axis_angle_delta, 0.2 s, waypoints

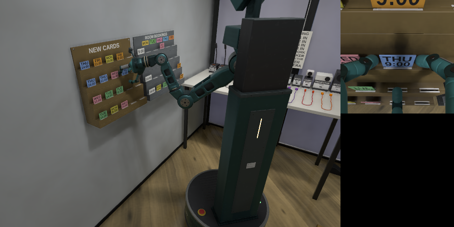R 336 562 1013, 57 59 -57, 42 -81 -41, 68, tips 0 -43 152, 36 21 152, -36 21 152. Base. Camera -864 528 1367, 87 -16 -46, -19 -98 -1

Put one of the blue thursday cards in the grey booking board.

position: 0.0 -0.1 0.0; rotation: 0.05 0.02 -1.00 0.8; gripper: 5.3; thumb: 0.0 0.8 -0.1; index: -0.6 -0.4 -0.1; middle: 0.6 -0.4 0.0
base: 0.0 0.0 0.0
